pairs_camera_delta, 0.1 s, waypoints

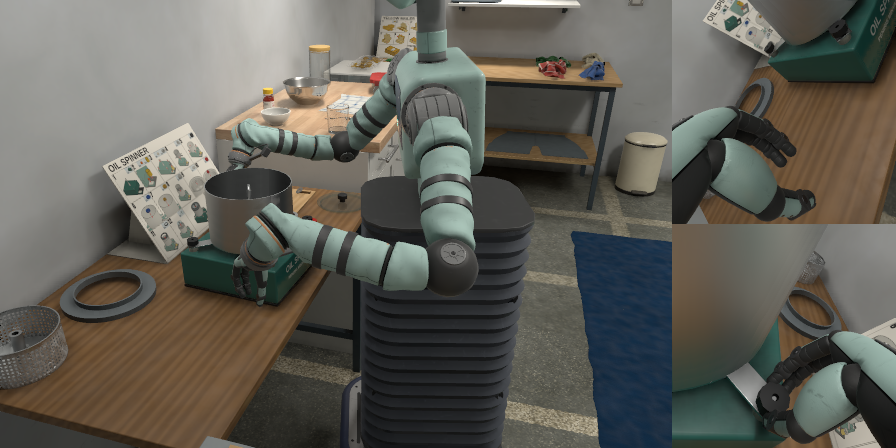R -271 -49 1561, 23 95 23, -77 32 -56, 18, tips 7 23 104, 21 53 105, 6 55 105. L -158 136 1083, 1 90 44, 68 32 -66, 33, tips 12 -17 105, 20 -62 105, 5 -62 105. Base. Camera 1501, -1 -90 -43

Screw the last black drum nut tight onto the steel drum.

R: position x=+0 y=+0 z=+0 rotation rx=+0.1 ry=+14.5 rz=+7.0 grip=-14 thumb thumb_x=+15 thumb_y=+23 thumb_z=-9 index index_x=-3 index_y=-12 index_z=-4 middle middle_x=-1 middle_y=-11 middle_z=-5 | L: position x=+0 y=+0 z=+0 rotation rx=+0.0 ry=+0.4 rz=-0.2 grip=+1 thumb thumb_x=+0 thumb_y=+1 thumb_z=+0 middle middle_x=+0 middle_y=-1 middle_z=+0 | base forward=+0 left=+0 turn_left=+0.0
